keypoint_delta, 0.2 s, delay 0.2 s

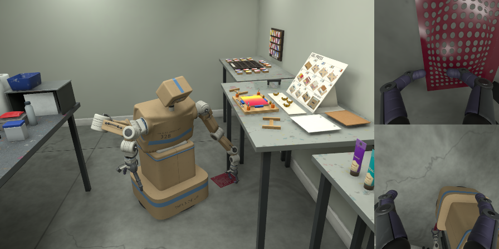R -354 874 1259, -8 99 11, -65 -14 75, 126, tips 0 -87 138, 0 87 138. L 312 1409 1963, -5 100 9, -47 -10 88, 38, tips 0 27 130, 0 -28 131. Base. Camera 1412, -2 40 92, 100 6 0

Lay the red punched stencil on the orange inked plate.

R500500500500500500500500500t500499500i500500500 L497491504511503487497499514t500500500i500510496 B500500500
